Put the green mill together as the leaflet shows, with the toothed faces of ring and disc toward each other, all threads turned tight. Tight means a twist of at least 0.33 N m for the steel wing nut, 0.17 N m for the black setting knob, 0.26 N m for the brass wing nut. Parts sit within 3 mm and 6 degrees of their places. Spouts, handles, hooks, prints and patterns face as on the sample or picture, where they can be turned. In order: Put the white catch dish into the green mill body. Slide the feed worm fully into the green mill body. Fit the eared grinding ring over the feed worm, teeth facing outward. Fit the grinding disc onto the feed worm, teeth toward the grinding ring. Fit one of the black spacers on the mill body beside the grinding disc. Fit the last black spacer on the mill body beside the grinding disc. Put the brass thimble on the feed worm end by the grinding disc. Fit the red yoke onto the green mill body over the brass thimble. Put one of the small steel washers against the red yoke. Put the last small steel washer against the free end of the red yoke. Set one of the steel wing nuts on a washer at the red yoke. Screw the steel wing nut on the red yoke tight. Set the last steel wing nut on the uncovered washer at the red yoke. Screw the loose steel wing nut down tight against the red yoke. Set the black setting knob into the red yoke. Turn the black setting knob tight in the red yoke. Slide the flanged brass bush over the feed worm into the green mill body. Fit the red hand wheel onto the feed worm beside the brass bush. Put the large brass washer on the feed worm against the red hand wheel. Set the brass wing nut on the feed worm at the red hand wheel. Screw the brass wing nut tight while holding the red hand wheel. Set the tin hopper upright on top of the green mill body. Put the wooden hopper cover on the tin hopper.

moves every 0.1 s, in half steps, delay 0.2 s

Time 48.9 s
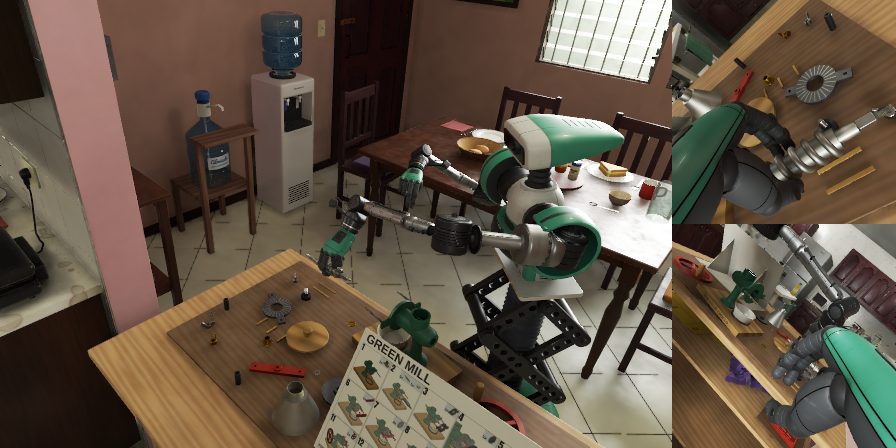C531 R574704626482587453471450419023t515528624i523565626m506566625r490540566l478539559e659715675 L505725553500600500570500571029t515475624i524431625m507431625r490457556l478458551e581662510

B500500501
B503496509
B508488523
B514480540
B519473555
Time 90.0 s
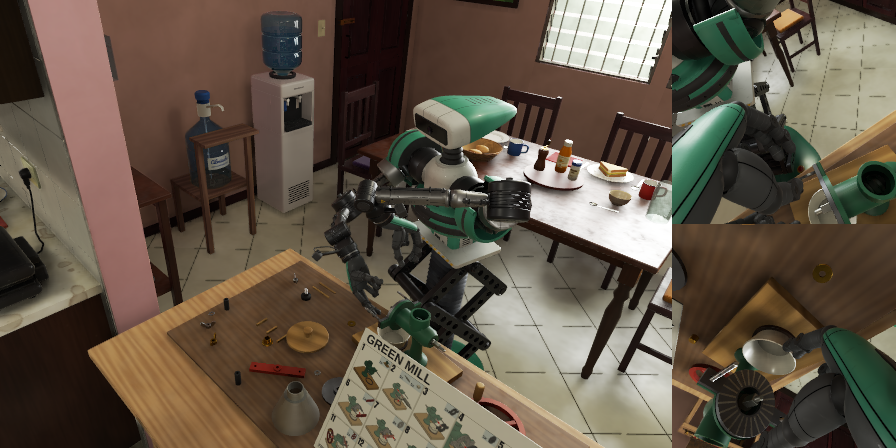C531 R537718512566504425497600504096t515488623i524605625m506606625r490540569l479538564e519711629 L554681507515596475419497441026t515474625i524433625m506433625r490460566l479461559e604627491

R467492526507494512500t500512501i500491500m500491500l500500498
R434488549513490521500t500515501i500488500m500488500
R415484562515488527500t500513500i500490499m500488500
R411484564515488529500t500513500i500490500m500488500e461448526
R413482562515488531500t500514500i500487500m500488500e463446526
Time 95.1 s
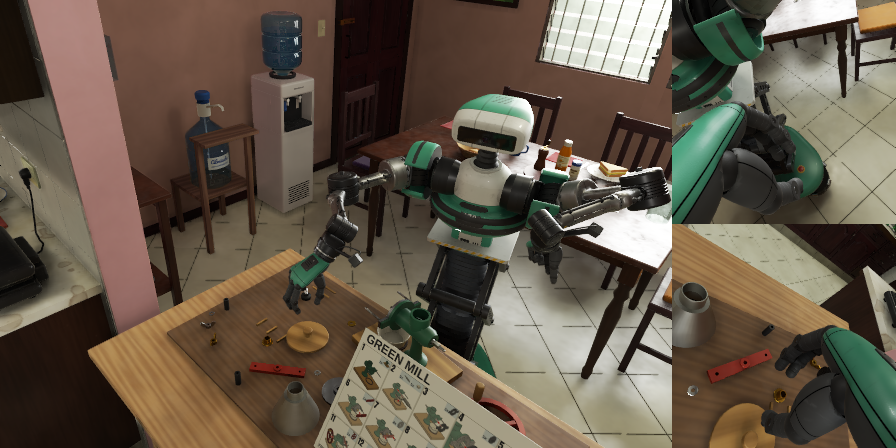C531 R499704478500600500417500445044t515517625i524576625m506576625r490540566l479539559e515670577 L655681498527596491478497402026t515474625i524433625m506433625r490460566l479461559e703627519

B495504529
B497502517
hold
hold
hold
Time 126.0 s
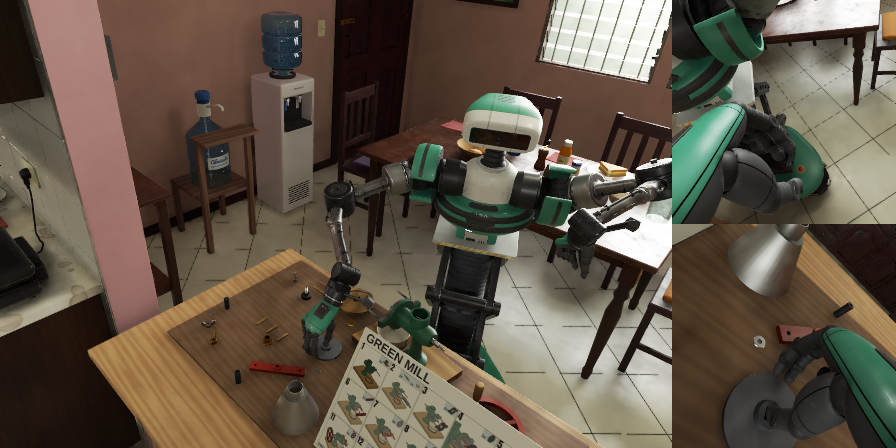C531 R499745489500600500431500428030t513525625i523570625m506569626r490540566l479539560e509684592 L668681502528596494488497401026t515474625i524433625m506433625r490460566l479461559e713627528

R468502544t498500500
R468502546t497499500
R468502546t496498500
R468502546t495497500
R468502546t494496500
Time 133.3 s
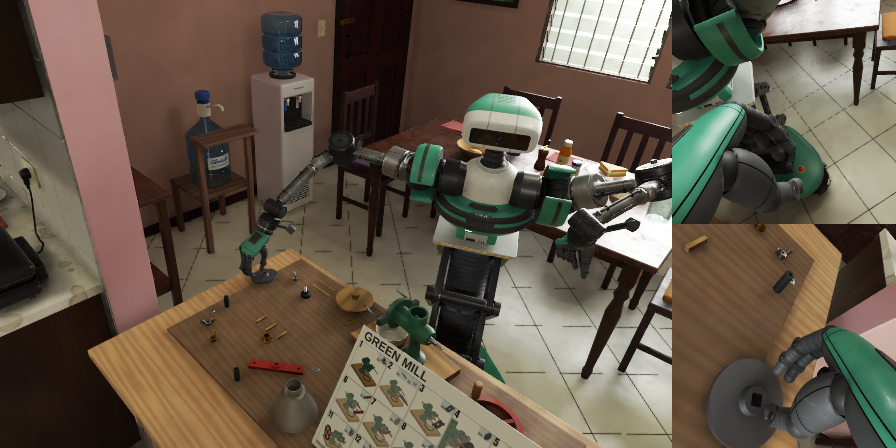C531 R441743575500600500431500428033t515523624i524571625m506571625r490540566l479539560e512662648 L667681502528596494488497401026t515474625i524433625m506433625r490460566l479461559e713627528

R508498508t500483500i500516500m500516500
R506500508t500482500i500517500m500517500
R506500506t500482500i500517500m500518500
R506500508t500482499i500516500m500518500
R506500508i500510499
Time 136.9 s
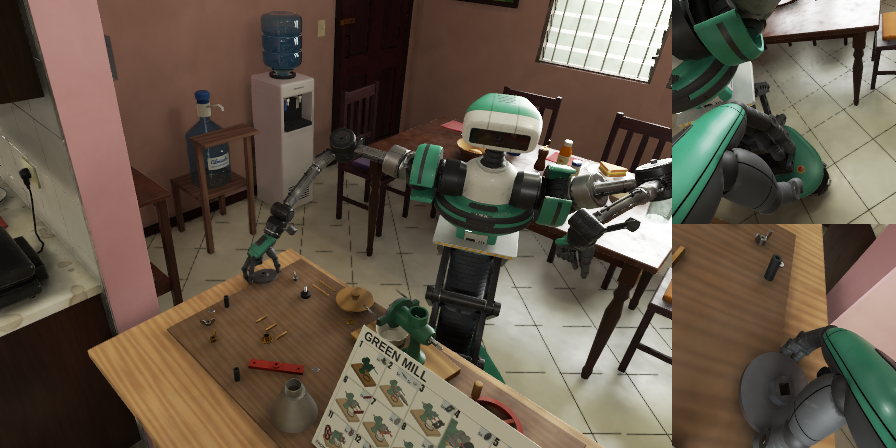C531 R448750574512598486415503447088t515496624i524599626m506599625r490540566l479539560e513661650 L667681502528596494488497401026t515474625i524433625m506433625r490460566l479461559e713627528

Rt500508501i500499500m500498500
Rt500519501i500495501m500494500r500500498l500500498
Rt501529501i499489502m500489500r500500497
Rt501531500i499487502m500487500r500500497l501500497
Ri499486501m500485499r500500497
Rt501530499r500500497l501501498
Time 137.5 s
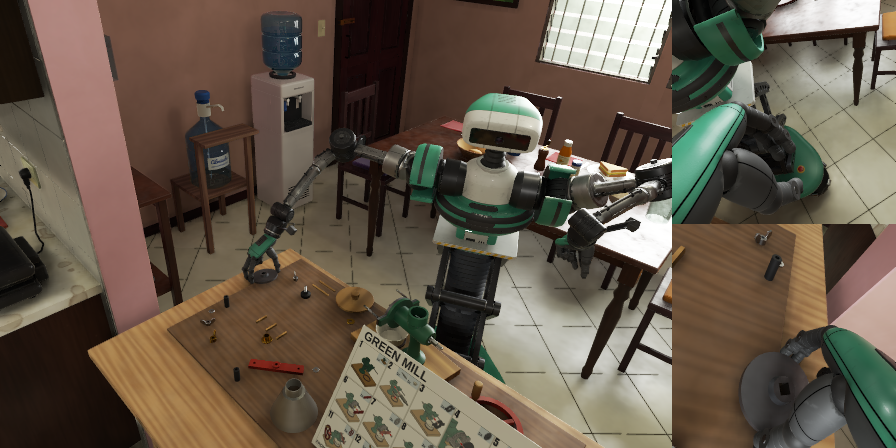C531 R448750574512598486415503447084t515498624i524597626m506597625r490540564l479539558e513661650 L668681502528596494488497401026t515474625i524433625m506433625r490460566l479461559e713627528

Rr500500497l500500498
Rm500486500r500500497l500500498
hold
R500494500r500501497l500501498
R500488500
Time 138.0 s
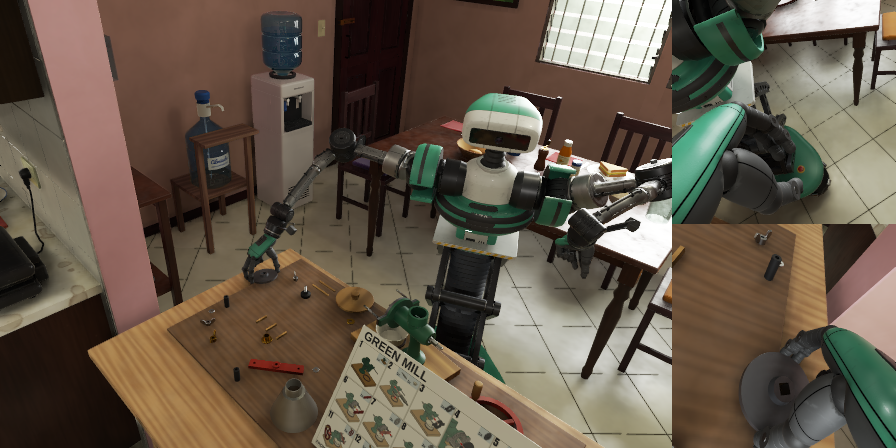C531 R448750574512598486415503447083t515499624i524596625m506597625r490540559l479540554e513661649 L667681502528596494488497401026t515474625i524433625m506433625r490460566l479461559e713627528

R498480500
R500474500r500501498l500501498
R502470500
R502464500
R500458500r499502499
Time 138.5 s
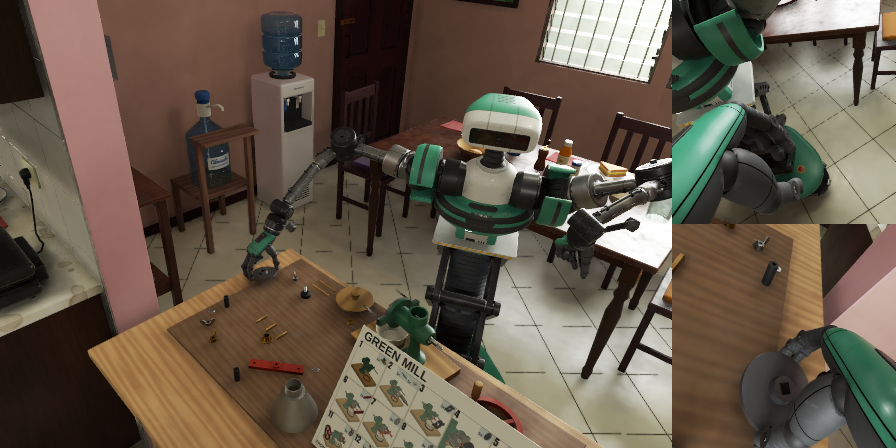C531 R448745574512598486415503447083t515499624i524597625m506598625r490542556l478541551e514659651 L667681502528596494488497401026t515474625i524433625m506433625r490460566l479461559e713627528

R500454500
R502464500
R502480500
hold
hold
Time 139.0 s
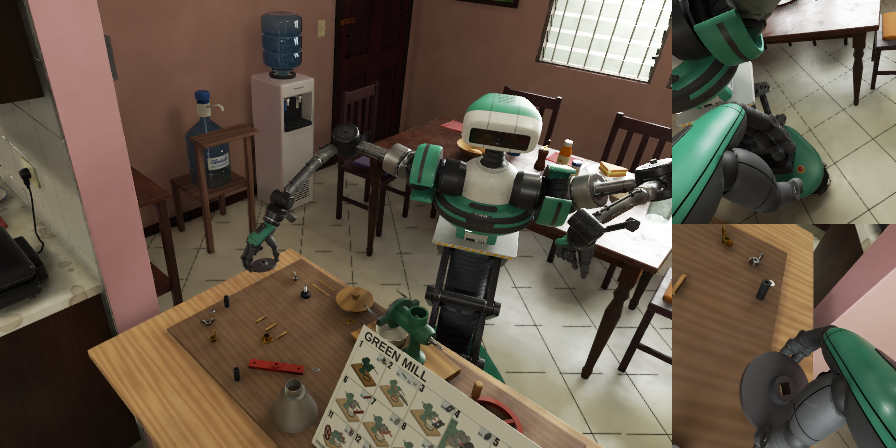C531 R448737574512598486415503447083t515499624i524597625m506598625r490543556l478542551e515657653 L667681502528596494488497401026t515474625i524433625m506433625r490460566l479461559e713627528

hold
R500496500
hold
R500494500
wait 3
R504488498502506496500
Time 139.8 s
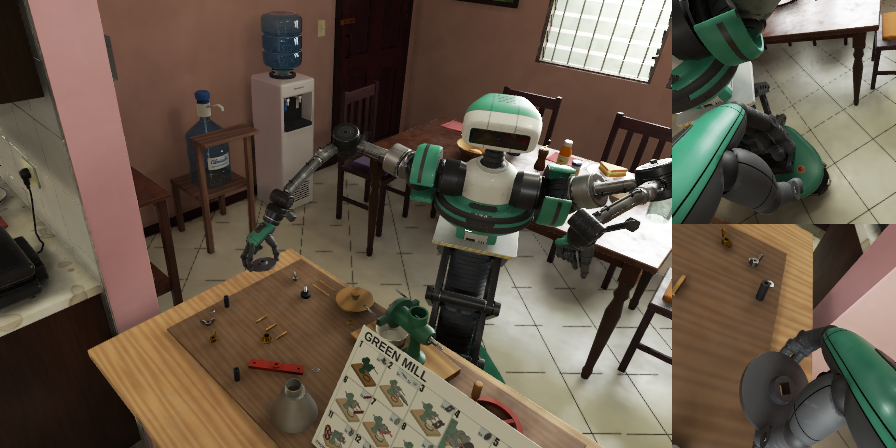C531 R448737574512598486415503447083t515499624i524597625m506598625r490543556l478542551e515657653 L667681502528596494488497401026t515474625i524433625m506433625r490460566l479461559e713627528

R508480494504510490500
R516468489507516482500e496508496
R519462485509520476500
R523456481509522474500
R525460481511522471500
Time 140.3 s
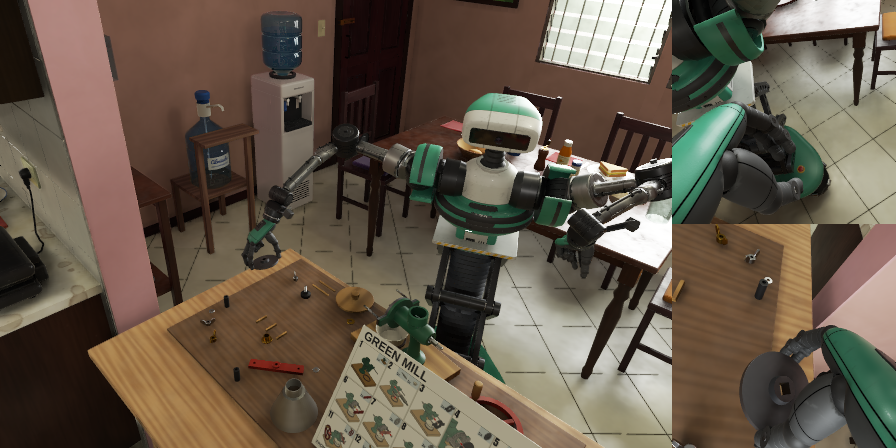C531 R451731572524596488411518459083t515499624i524597625m506598625r490543556l478542551e514658652 L667681502528596494488497401026t515474625i524433625m506433625r490460566l479461559e713627528

R527460479511524471500
R531464477511524471500
R535468476511522471500
R535472474511522471500
R539476472511524471500
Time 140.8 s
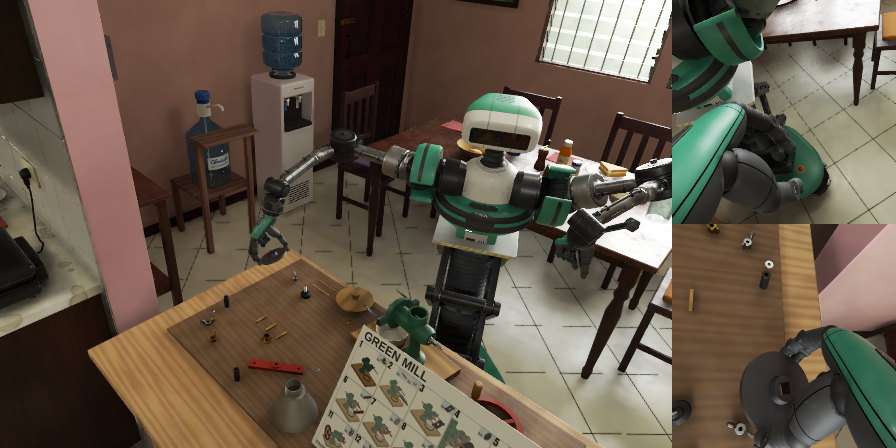C531 R460722566546588490412543480083t515499624i524597625m506598625r490543556l478542551e511661646 L667681502528596494488497401026t515474625i524433625m506433625r490460566l479461559e713627528

R543480470511524471500t502528499i499485501m500484499
R547486468511522471500
R550492464511522471500
R554496461511524473500
R556498461509524474500
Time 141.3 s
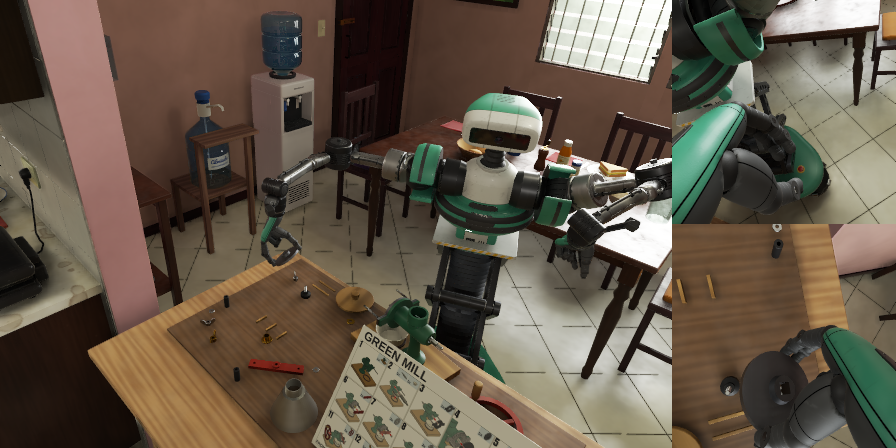C531 R472718558565575486424565503083t515500624i524597625m506598625r490543556l478542551e507665637 L667681502528596494488497401026t515474625i524433625m506433625r490460566l479461559e713627528

R558500463509524472500
R558500463511522471500
R558500461511522471500
R558502461511524471500
R560502461511524471500
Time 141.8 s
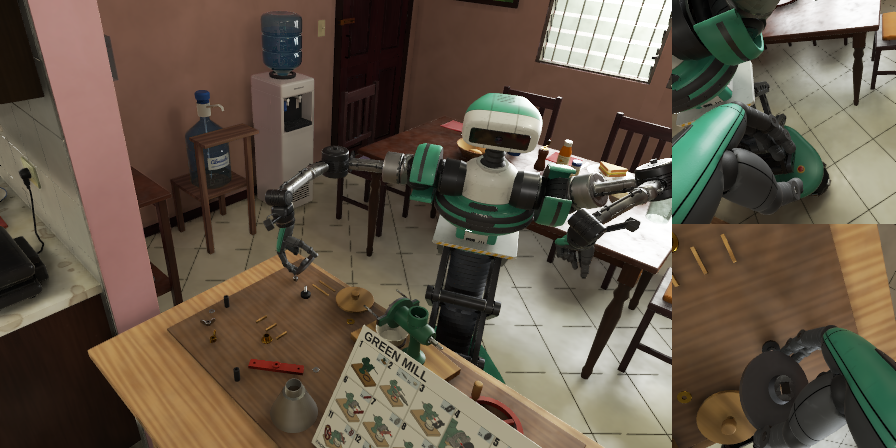C531 R486718548576561478443579522083t515500624i524597625m506598625r490543556l478542551e505670630 L667681502528596494488497401026t515474625i524433625m506433625r490460566l479461559e713627528

R560500463509522472500
R560500463509522472500
R560502463511524471500
R560502461511524471500t500527499i498483502
R560502463509524472500
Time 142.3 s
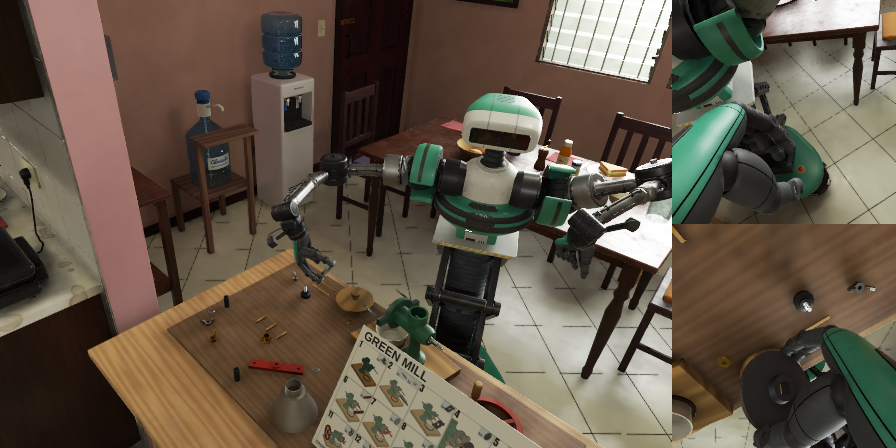C531 R504718537584541464475588540083t516500624i524597625m507598625r490543556l478542551e504674624 L667681502528596494488497401026t515474625i524433625m506433625r490460566l479461559e713627528

R558500463509524472500
R556500465511524471500
R555500467511522471500
R551502472509522472500
R545500476509524472500
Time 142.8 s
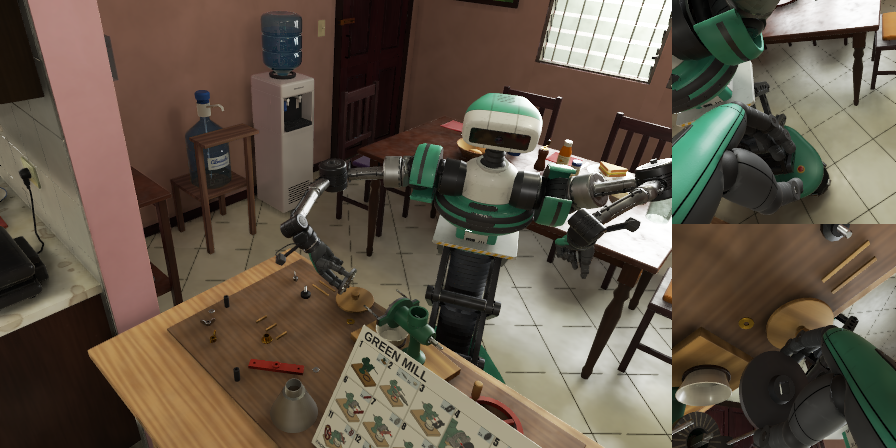C531 R518718528583525450504587550083t516500624i524597625m506598625r490543556l478542551e504677620 L667681502528596494488497401026t515474625i524433625m506433625r490460566l479461559e713627528

R541500478509524472500
R537500480511524473500
R535502482511524471500
R531500483509524472500
R529500485509522472500
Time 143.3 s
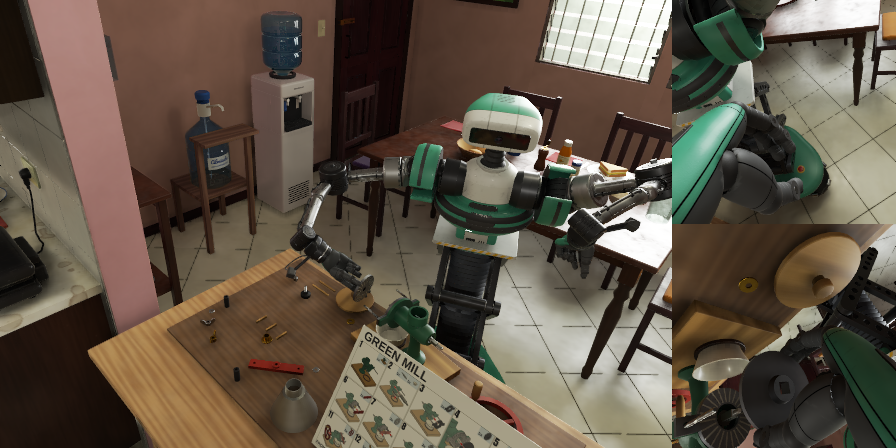C531 R529719521574508433540575553083t516500624i524597625m506598625r490543556l478542551e505679621 L667681502528596494488497401026t515474625i524433625m506433625r490460566l479461559e713627528

R527500487509522474500
R528500489509522476500
R522498491507518480500
R516498493505512484500t498528499i499484501
hold
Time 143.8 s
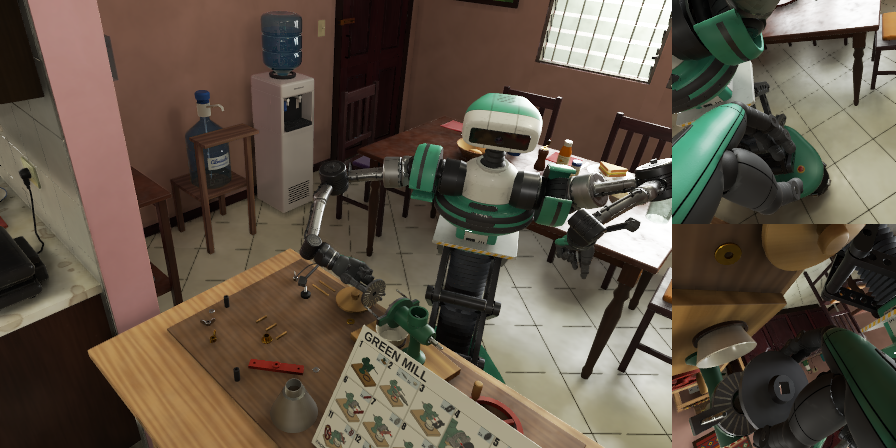C531 R535719517561499421564560548083t516499624i524597625m507598625r490543556l478542551e505680623 L667681502528596494488497401026t515474625i524433625m506433625r490460566l479461559e713627528

hold
R502498500500500500500
hold
R504498498
R511498487e500502492
R523500473e499506480
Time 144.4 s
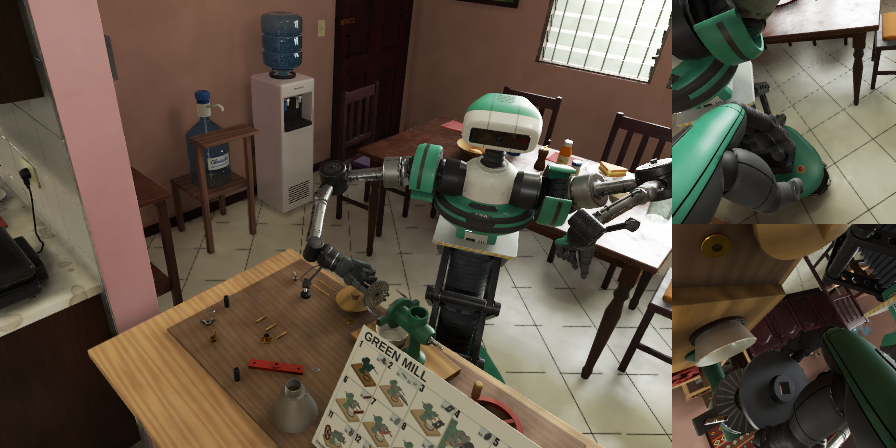C531 R535719516560498420566558548083t515499624i524597625m507598625r490543556l478542551e505680623 L667681502528596494488497401026t515474625i524433625m506433625r490460566l479461559e713627528

R532500462498500498500
R534502458
R532502460500502500500
R528502467500502500500
R517498481
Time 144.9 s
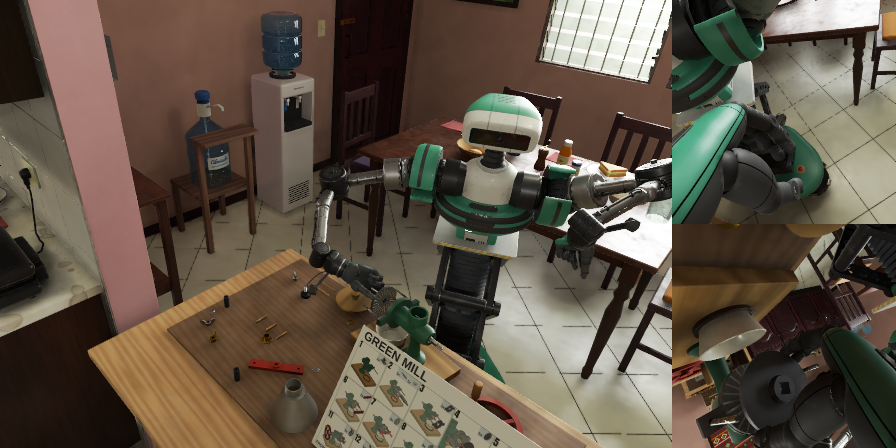C531 R543719507560497420566558547083t515499624i524597625m507598625r490543556l478542551e505684616 L667681502528596494488497401026t515474625i524433625m506433625r490460566l479461559e713627528

R506498494
hold
hold
hold
hold
R500498502
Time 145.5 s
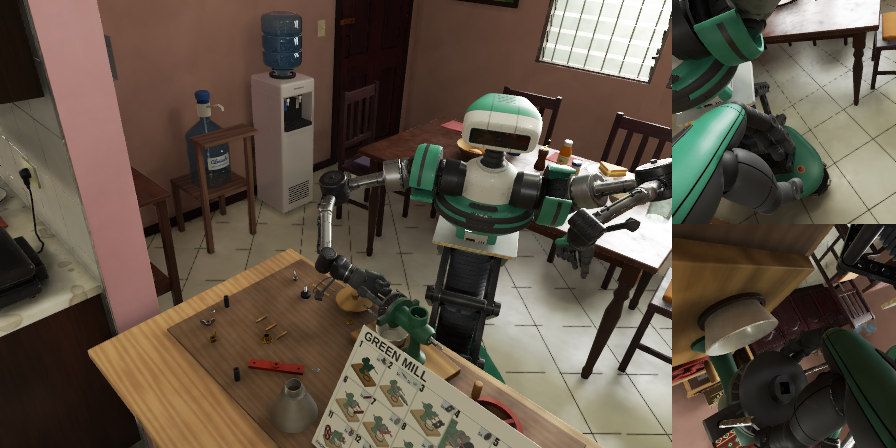C531 R545720505559497420567558547083t515499624i524597625m507598625r490543556l478542551e506685614 L667681502528596494488497401026t515474625i524433625m506433625r490460566l479461559e713627528

Rt500527499
hold
hold
R504498498
R508498494
R510496492
R508496492
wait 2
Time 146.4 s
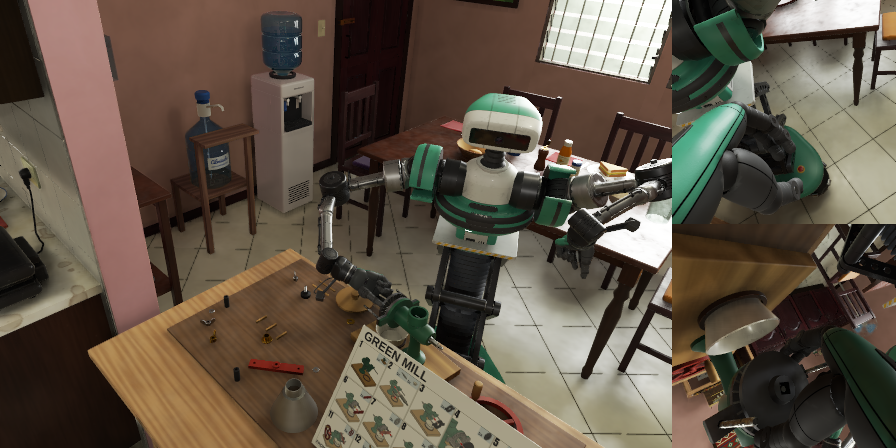C531 R546719504559497420567558547083t515499624i524597625m507597625r490543556l478542551e506686613 L667681502528596494488497401026t515474625i524433625m506433625r490460566l479461559e713627528

R504498498
hold
R502498500
R498498504
R494498510
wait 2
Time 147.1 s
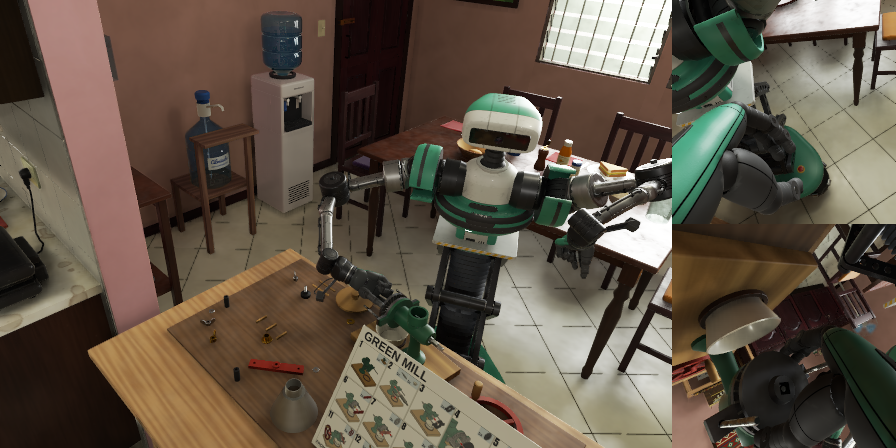C531 R546720504559497420567558547083t515499624i524597625m507597625r490543556l478542551e506685613 L667681502528596494488497401026t515474625i524433625m506433625r490460566l479461559e713627528

hold
hold
R504496498502500502500
R506496496
R508496494
R506498494
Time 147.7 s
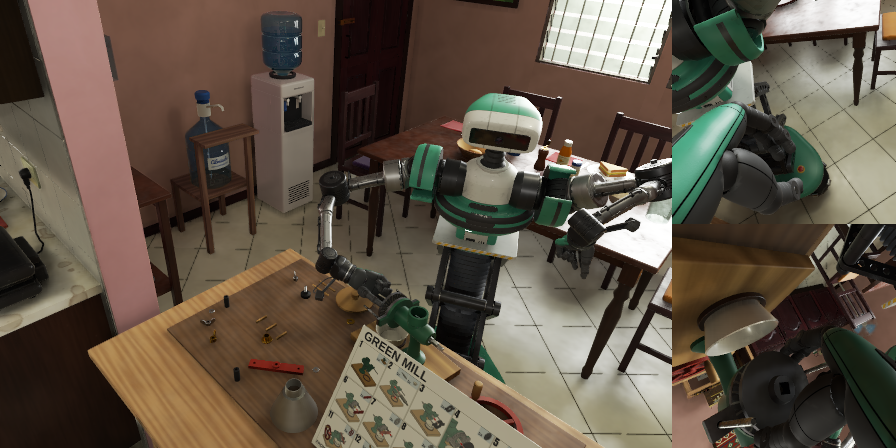C531 R546719504559498420566558547083t515499624i524597625m507597625r490543556l478542551e506685613 L667681502528596494488497401026t515474625i524433625m506433625r490460566l479461559e713627528

R504498496t501528500i498484502
hold
hold
hold
R500498504
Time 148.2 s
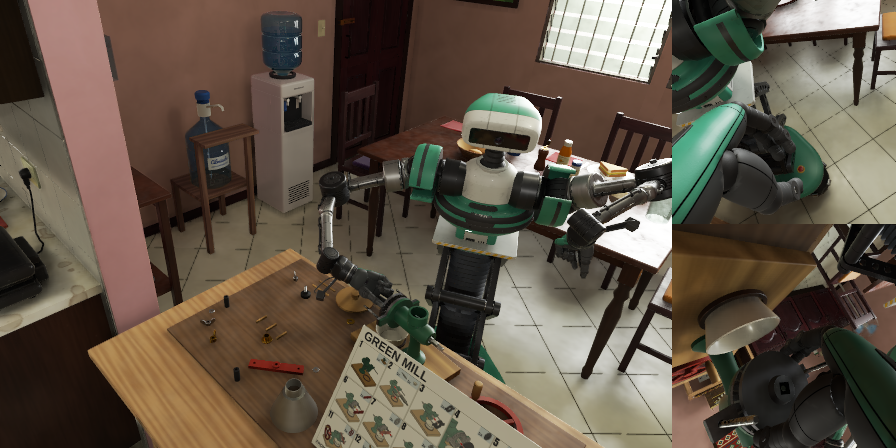C531 R546719503559498419566558547083t516499624i524596626m507597625r490543556l478542551e506685613 L667681502528596494487497401026t515474625i524433625m506433625r490460566l479461559e713627528

R496498510
hold
R498496504
hold
hold
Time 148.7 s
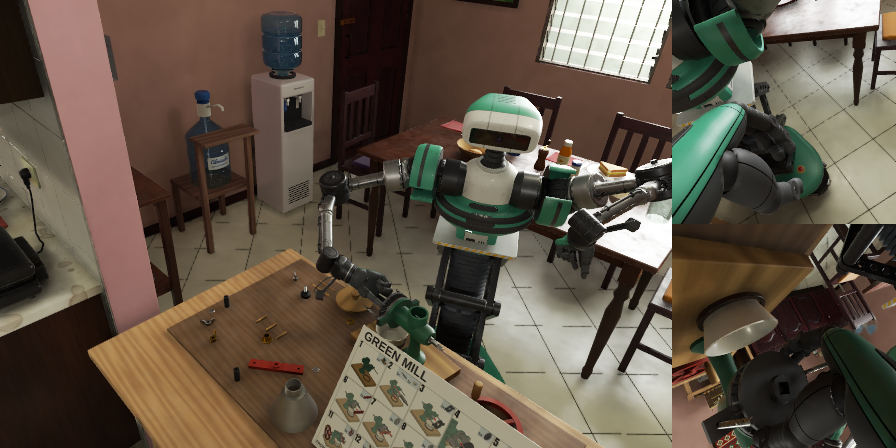C531 R546719505559498420566558548083t516499624i524597626m507597625r490543556l478542551e506685614 L667681502528596494488497401026t515474625i524433625m506433625r490460566l479461559e713627528

R500498500500500502500
R500498496500502504500
R504498494500502504500t499528499
R506498492
hold
hold
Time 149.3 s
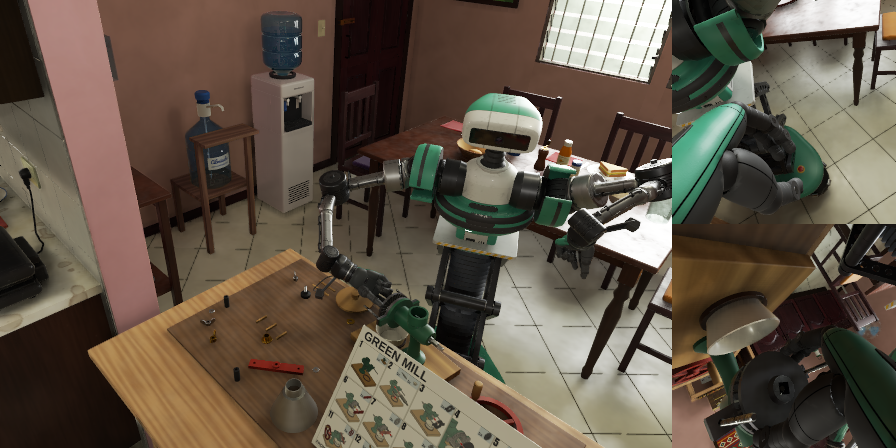C531 R546719503559500419565559547083t516499624i524597626m507597625r490543556l478542551e506685613 L667681502528596494488497401026t515474625i524433625m506433625r490460566l479461559e713627528

R502498498
hold
R502498500
R498498506
R494498510
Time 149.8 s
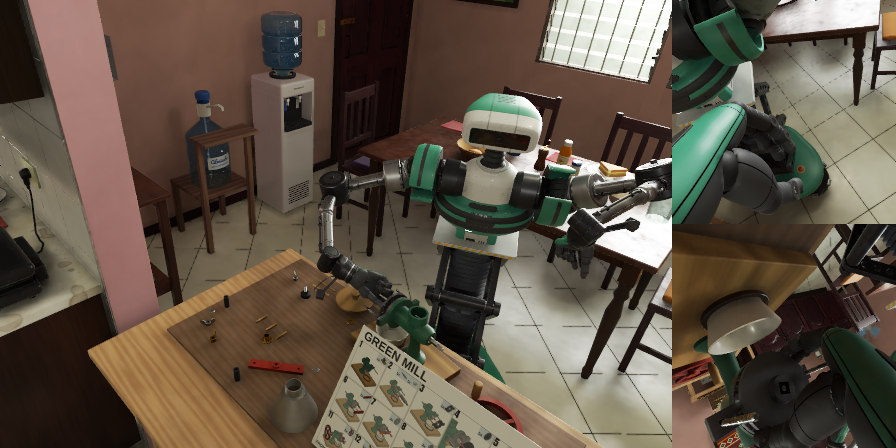C531 R546719503559500419565559547083t516499624i524597626m507597625r490543556l478542551e506685613 L667681502528596494488497401026t515474625i524433625m506433625r490460566l479461559e713627528

R494498508
R496498504
hold
hold
R504498500502500498500
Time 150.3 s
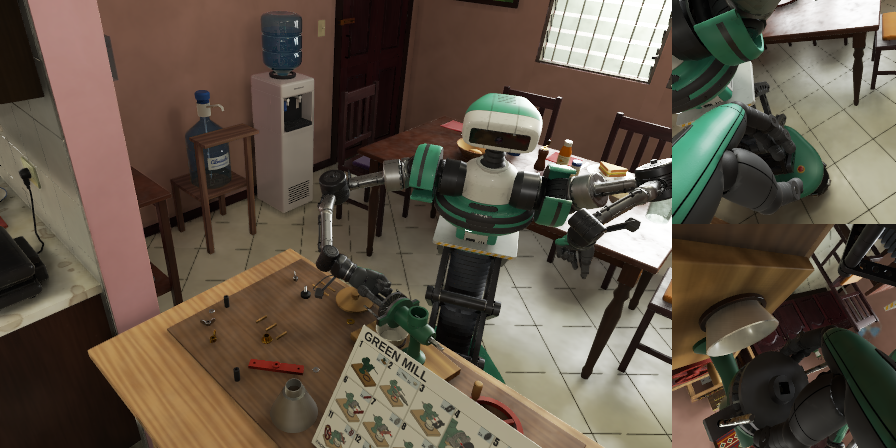C531 R545719505559500419565559547083t516499624i524597626m507597625r490543556l478542551e506685614 L667681502528596494488497401026t515474625i524433625m506433625r490460566l479461559e713627528

R508498496
R510498494502500498500t498527499
R508498494
R504498496
hold
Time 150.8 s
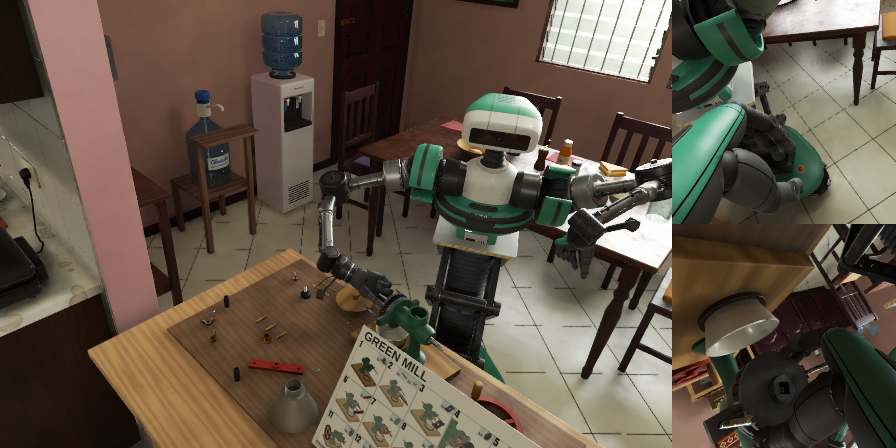C531 R546720504559500419566558548083t515499624i524596626m507597625r490543556l478542551e506685613 L667681502528596494488497401026t515474625i524433625m506433625r490460566l479461559e713627528

hold
hold
R508498494
R511498487
R513498485
R513498485t501528500m500485500
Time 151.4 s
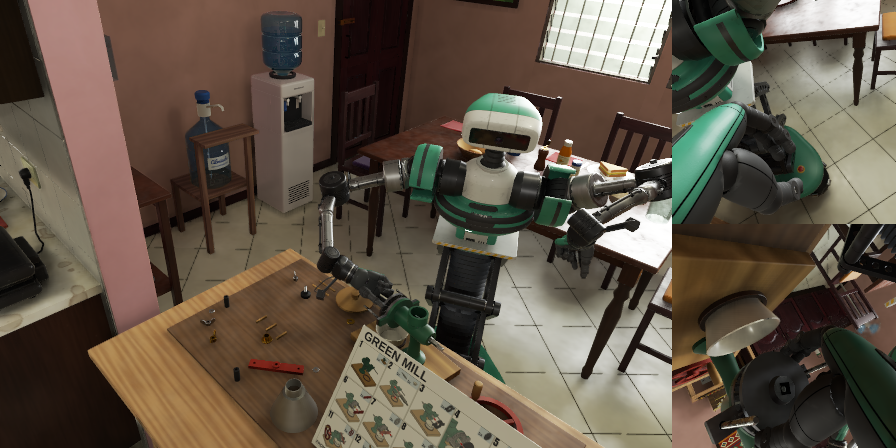C531 R546720503558500419566558548083t513499624i524596626m507597625r490543556l478542551e506686613 L667681502528596494487497401026t515474625i524433625m506433625r490460566l479461559e713627528

R513498485
hold
Rt503528500
hold
Rt503521501i498489501m500489500
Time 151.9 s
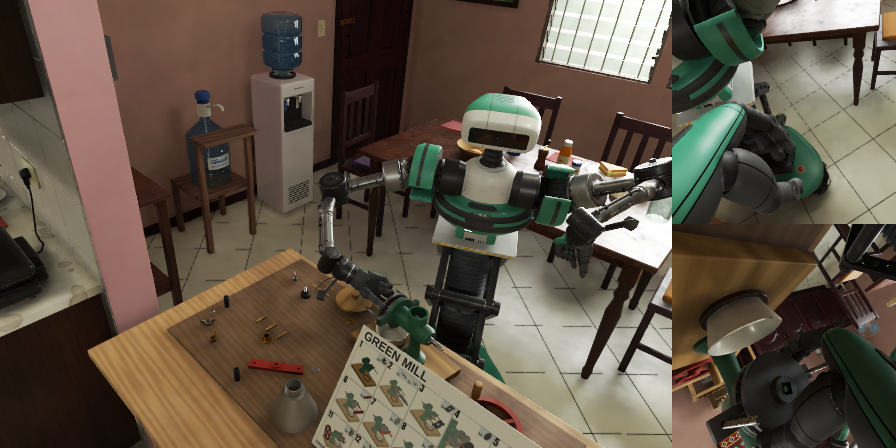C531 R546720503558500419566558548083t513499624i524596626m507597625r490543556l478542551e506686612 L667681502528596494487497401026t515474625i524433625m506433625r490460566l479461559e713627528

Rt501507501i499496501m500496501
Rt499500500i500501500m500501500
Rt499499500i500501500m500501500
R506500494t499498500i500501500m500502500
Rt500497500i500502500m500503500
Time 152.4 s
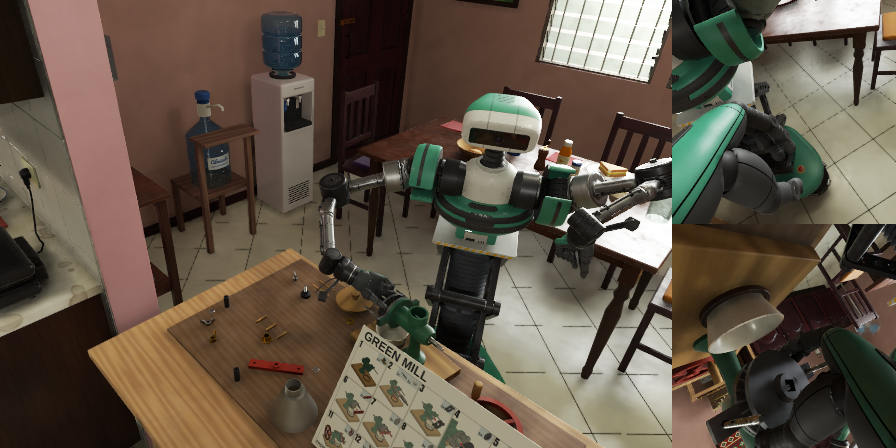C531 R548719501559500419566558548086t513498624i524598626m507598625r490543556l478542551e506686611 L668681502528596494488497401026t515474625i524433625m506433625r490460566l479461559e713627528

Rt500494500m500505500r500499501l500499501
Rt501495500i500504500m499503500r500499502
Rt502497500i500505499m499501500r500498506l501498505
Rr500499504l501499504
Ri500501500r500499506l501498504
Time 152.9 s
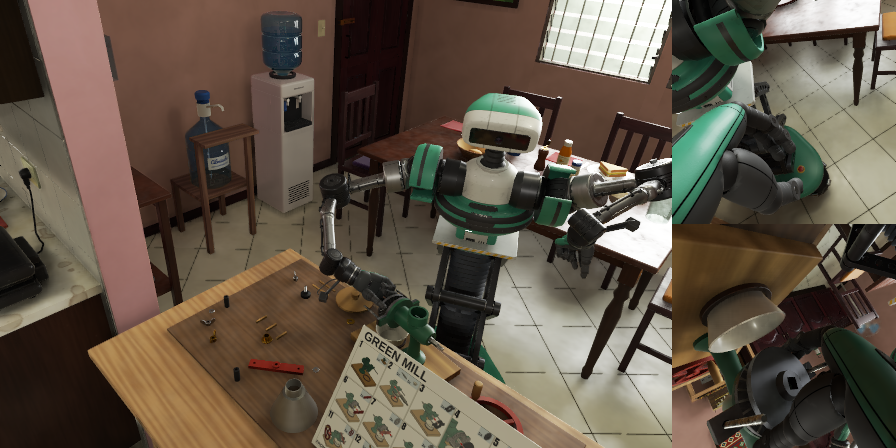C531 R548719501559500419566558548096t514490624i524605625m506603625r490541560l478540554e506686611 L667681502528596494488497401026t515474625i524433625m506433625r490460566l479461559e713627528

Rt501502501r500499505l501500504
Ri500497501r500499505
Rt500508502i499497501m500497500r500500502
Rt500515504i499494502m500493501r500500498l500500498
Rt500513503r500500498l500500498
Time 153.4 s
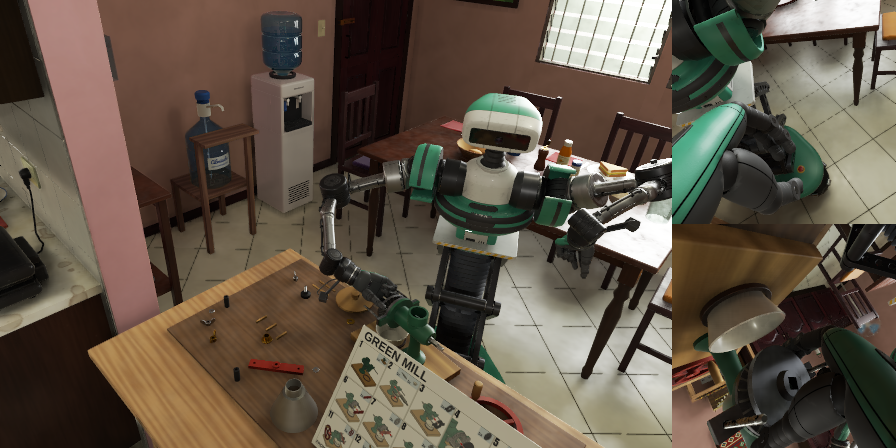C531 R548719501559500419566558548096t515492624i524604625m506602625r490540566l479539559e506686611 L667681502528596494488497401026t515474625i524433625m506433625r490460566l479461559e713627528

Rt500502500i500498500m500501500r500500499l500500499
Rt501497499i501501500m500504499r500500502l500500502
Rt501496499i501502500m500505500
Rt501496499i500504499m500505500
hold
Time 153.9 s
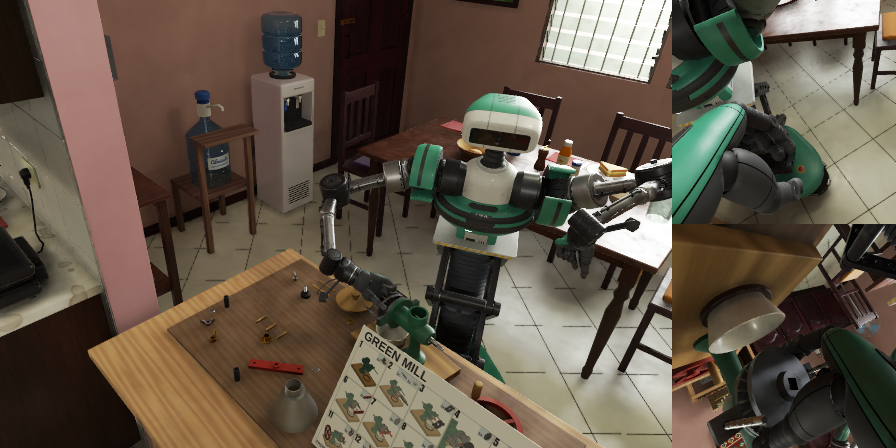C531 R548720501559500419566558548096t515490624i524605625m506603626r490540566l478539559e506686611 L667681502528596494488497401026t515474625i524433625m506433625r490460566l479461559e713627528

Ri500501500
Rt500499500
Ri500499501
hold
hold
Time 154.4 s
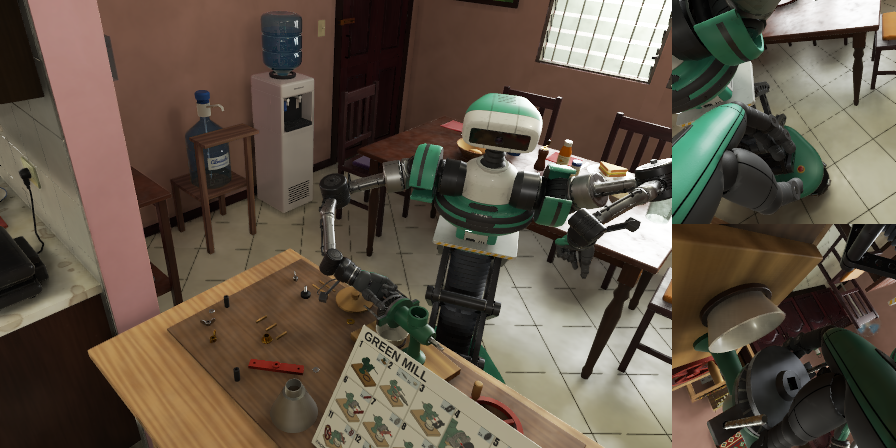C531 R548720501559500419566558548096t515488623i524605624m506605626r490540566l478539559e506686611 L667681502528596494488497401026t515474625i524433625m506433625r490460566l479461559e713627528

hold
R500500504502506502500
R498500508504512502500
R497500514504518502500t500501500
R497498516506522504500
R497498512506520504500
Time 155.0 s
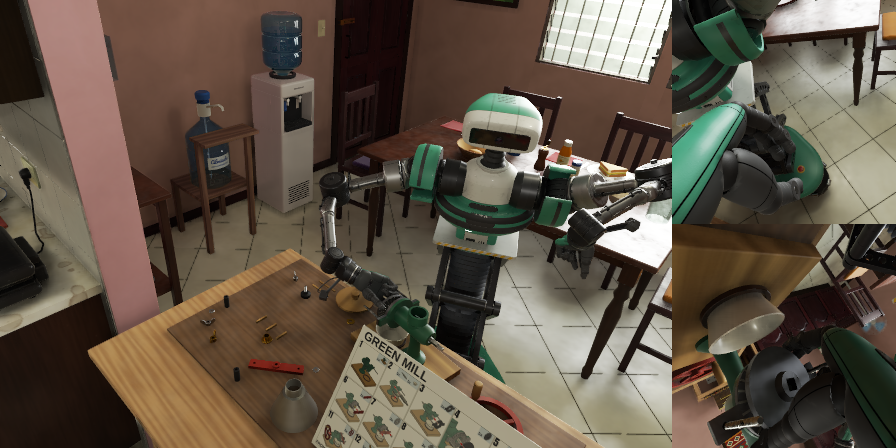C531 R548720502554502416568558545096t515488623i524606624m506605626r490540566l478539559e506684615 L667681502528596494488497401026t515474625i524433625m506433625r490460566l479461559e713627528

R496500510504516502500
hold
Ri500499500
R500498500500500500500
hold
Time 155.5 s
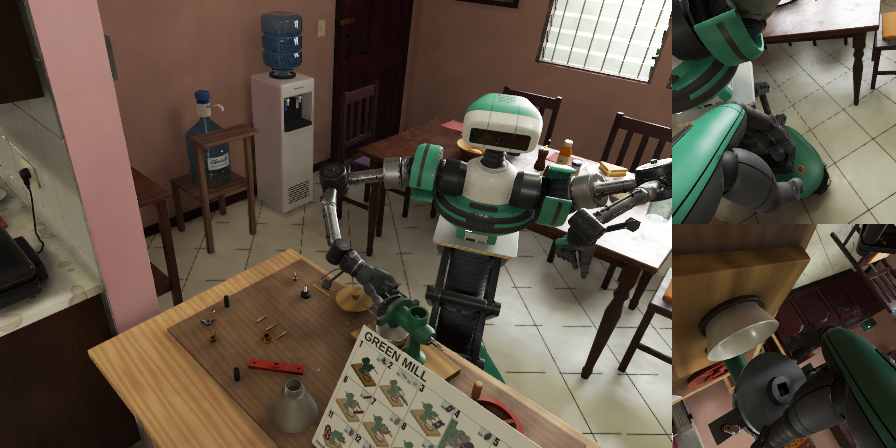C531 R546720504542506409573557537096t515489623i524605624m506605626r490540566l478539559e505681620 L667681502528596494488497401026t515474625i524433625m506433625r490460566l479461559e713627528

Rt500505501i500494501m500498499
Rt500508501i500491501m500496499
Rm500496500
Rt500504501i500494500m500494500
Rt500498501i500499500m500494500
Rm500495500
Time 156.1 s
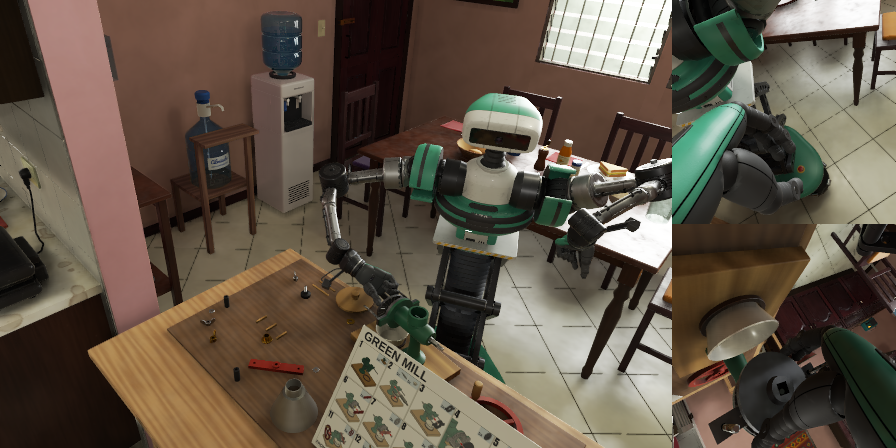C531 R546720504542506409573557537091t515494623i524597625m506601625r490540566l478539559e505681620 L667681502528596494488497401026t515474625i524433625m506433625r490460566l479461559e713627528

Rm500495500
Rt500503501i499496501m500498501
Rt500514503i499491501m500493500r500500498l501500499
Rt500524503i499486501m500488499r500500497l501500497
Rt500527503i499485501m500486499
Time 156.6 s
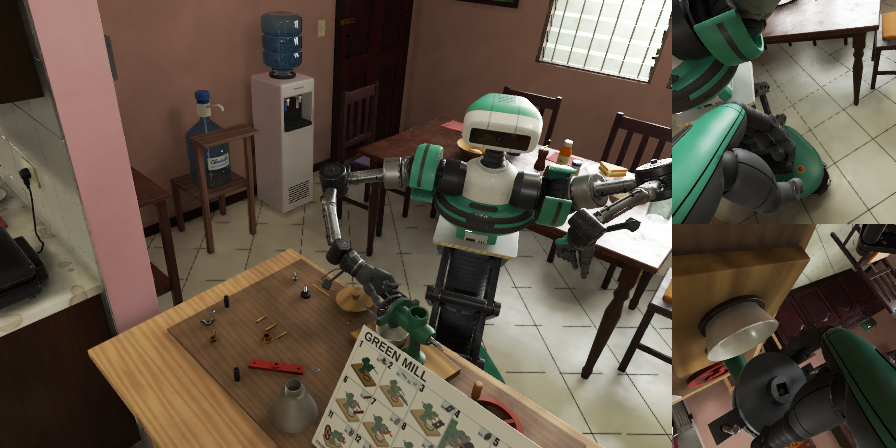C531 R546720504542506409573557537087t515494625i524595625m506595625r490540566l478539559e505681620 L668681502528596494488497401026t515474625i524433625m506433625r490460566l479461559e713627528

Rt501526502i499484501r500500497l501500497
Rr500500497
Rl500501498
Rr500500497l500500498
hold
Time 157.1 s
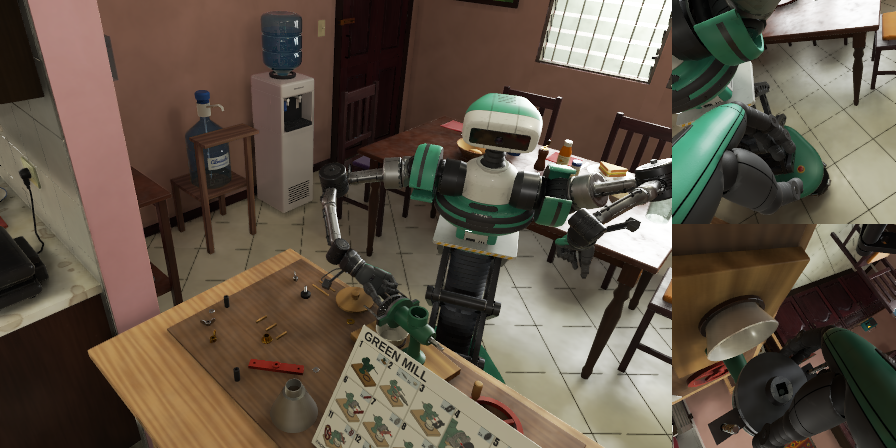C531 R546720504542506409573557537084t515496625i524595625m506595625r490540561l479539555e505681620 L668681502528596494488497401026t515474625i524433625m506433625r490460566l479461559e713627528

Rr500501497l500501498
R500500498
hold
Rr500501498l500501499
hold
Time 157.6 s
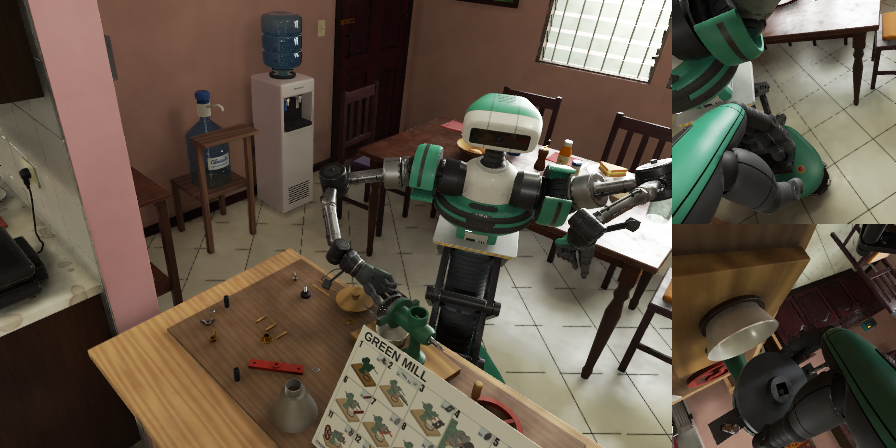C531 R546720504542506409573557537084t515496625i524595625m506595625r490541557l478541552e505681620 L667681502528596494488497401026t515474625i524433625m506433625r490460566l479461559e713627528

hold
R498500498500496498500t502525502r500502499
R498498498500492498500
R498498500500486496500
R496496500500482494500
R496496500500484494500
R498496500500488496500
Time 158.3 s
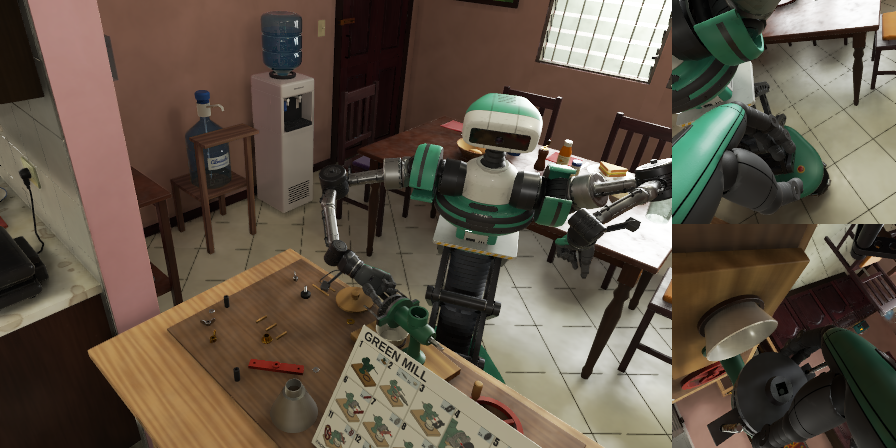C531 R546720504549505413571556543084t516496625i524595625m506594625r490543556l478542551e505683617 L668681502528596494488497401026t515474625i524433625m506433625r490460566l479461559e713627528

hold
Rt498524502
hold
hold
R502496502498498500500
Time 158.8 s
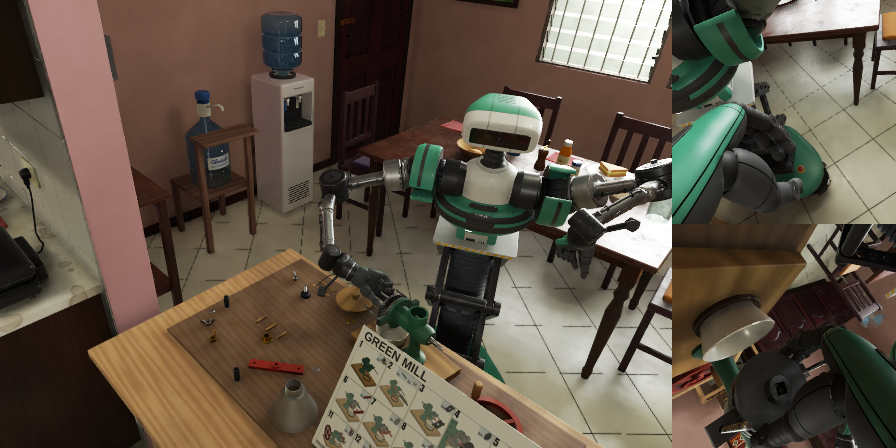C531 R546719504555504417569554548084t517496625i524595625m506594625r490543556l478542551e506684615 L667681502528596494488497401026t515474625i524433625m506433625r490460566l479461559e713627528

R504494502496498500500
R506494500
R506496496
hold
Rt497524502
